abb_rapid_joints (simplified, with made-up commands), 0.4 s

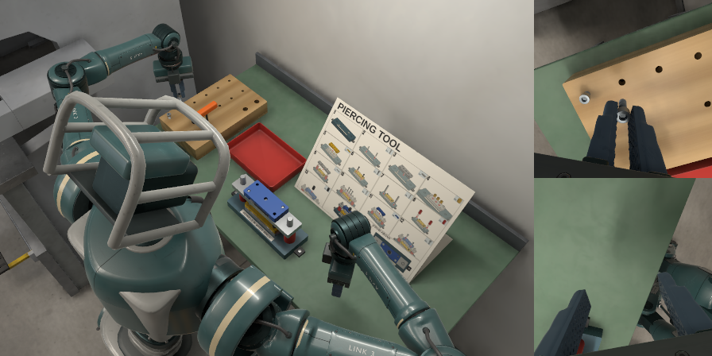R joints 109 71 -108 139 -86 86 -47, 302 -250 152, 0 0 -100, -92 -40 0, 66. L joints 103 67 -111 74 -83 83 -123, 487 499 129, 1 0 -100, 78 -63 0, 12. Torso joints 423. Base. Camera -148 -455 1160, 44 41 -80, 66 -75 -2
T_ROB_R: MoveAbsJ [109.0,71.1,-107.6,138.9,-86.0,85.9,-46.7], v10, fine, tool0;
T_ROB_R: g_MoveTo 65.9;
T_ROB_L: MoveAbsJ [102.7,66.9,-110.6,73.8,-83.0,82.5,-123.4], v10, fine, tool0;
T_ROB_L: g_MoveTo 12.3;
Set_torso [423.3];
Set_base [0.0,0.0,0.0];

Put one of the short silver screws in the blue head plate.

T_ROB_L: MoveAbsJ [110.3,67.8,-106.5,86.7,-82.7,92.6,-99.1], v300, fine, tool0;
T_ROB_L: g_MoveTo 0.0;
Set_base [0.2,0.0,0.0];
